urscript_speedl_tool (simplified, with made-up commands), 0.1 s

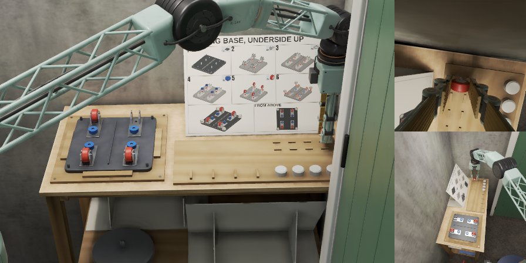R 350 1082 1512, 0 100 0, 1 0 -100, 37. Base. Camera 1145, -1 58 81, 100 2 0

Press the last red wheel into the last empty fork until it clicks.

speedl(in_tool([-0.056, -0.007, -0.197, 0.01, 0.02, 0.00]), a=5)
rq_move(213)
set_base([0.000, 0.000, 0.00])
